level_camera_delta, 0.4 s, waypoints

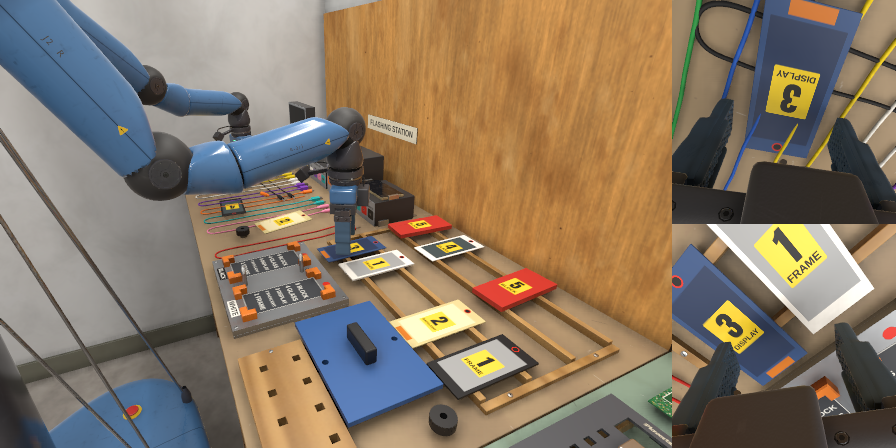R 12 355 703, 0 100 0, -14 0 -99, 78. L -327 380 1299, 0 100 0, 61 0 -79, 78. Base. Camera 405, -1 42 91, 100 2 0

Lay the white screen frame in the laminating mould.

R558512477500440500499 L500500500 B500500500
